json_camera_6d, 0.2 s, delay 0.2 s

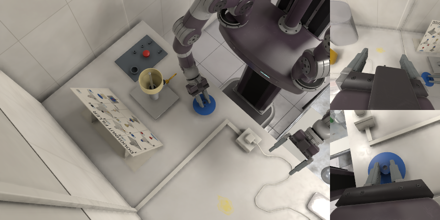R 194 -37 1528, 41 79 46, -84 52 -15, 29. L 428 183 1140, -66 66 36, -59 -75 28, 94. Base. Camera 1506, -4 -32 -95
{"right": {"position": [0.194, -0.037, 1.528], "rotation": [0.356, 0.326, -0.876, -0.839, 0.525, -0.145], "gripper": 0.029}, "left": {"position": [0.428, 0.183, 1.140], "rotation": [-0.460, 0.026, -0.888, -0.593, -0.753, 0.285], "gripper": 0.094}, "base": [0.000, 0.000, 0.000]}

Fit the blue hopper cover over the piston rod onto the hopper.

{"right": {"position": [0.150, -0.055, 1.462], "rotation": [0.177, 0.399, -0.900, -0.954, 0.293, -0.058], "gripper": 0.000}, "left": {"position": [0.429, 0.183, 1.140], "rotation": [-0.458, 0.025, -0.888, -0.593, -0.753, 0.285], "gripper": 0.094}, "base": [0.000, 0.000, 0.000]}
